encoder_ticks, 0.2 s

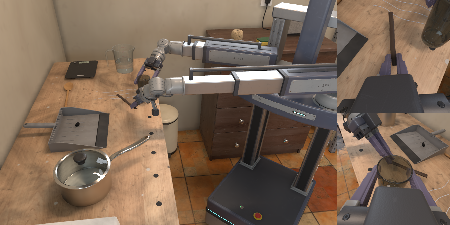R joints 69 34 34 62 -80 -89, 428 -568 115, 87 16 -46, 21 -97 6, 60. L joints -47 165 173 39 -65 -62, 523 -537 55, -12 -69 -71, -98 17 0, 11. Torso joints 615. Camera 1253 237 757, -64 -51 -58, -62 79 0
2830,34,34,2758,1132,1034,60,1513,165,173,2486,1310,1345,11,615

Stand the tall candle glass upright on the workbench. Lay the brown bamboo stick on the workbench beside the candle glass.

2828,34,34,2752,1134,1036,53,1510,166,174,2477,1307,1351,0,587
